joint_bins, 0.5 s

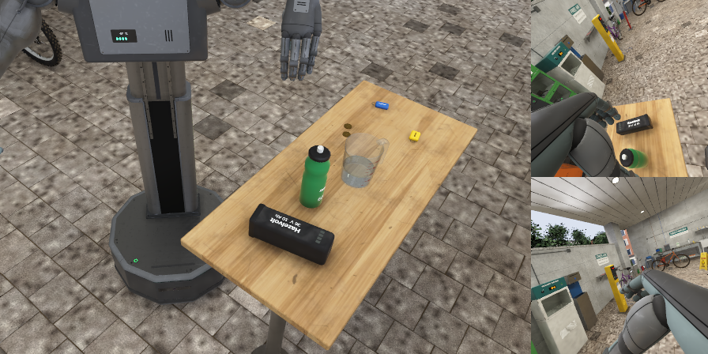R joints 30 38 133 19 -80 86, 679 -301 442, 70 53 -48, 70 -64 32, 114, tips 18 -13 147, 25 124 148, 5 125 149, -15 125 145, -33 123 122. L joints 28 111 142 103 -68 46, 387 372 462, -11 4 -99, -96 24 12, 99, tips 18 3 148, 25 -114 149, 5 -114 149, -15 -116 145, -33 -114 127. Torso joints 888. Camera 1357 141 1042, -69 14 -71, 14 99 6

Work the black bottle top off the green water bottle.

131 98 94 171 158 73 255 128 128 128 128 128 128 128 128 128 128 128 128 128 128 128 74 103 113 89 153 88 222 128 128 128 128 128 128 128 128 128 128 128 128 128 128 128 126
